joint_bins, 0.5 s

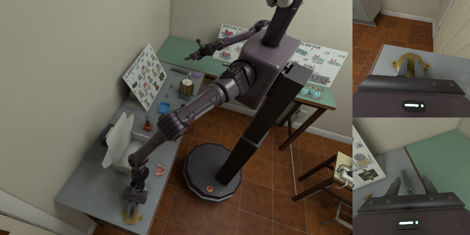R joints 63 62 -96 97 -9 -32 -84, 619 -281 158, 76 4 -64, 5 -100 0, 59. L joints 48 72 -122 57 -44 -24 32, 141 773 20, -35 68 -64, 89 46 0, 17. Torso joints 848. Base. Camera -90 845 1039, 35 -52 -78, -77 -64 8

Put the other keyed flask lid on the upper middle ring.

128 128 128 128 128 128 128 136 144 149 130 156 122 108 118 0 128 128 128 128
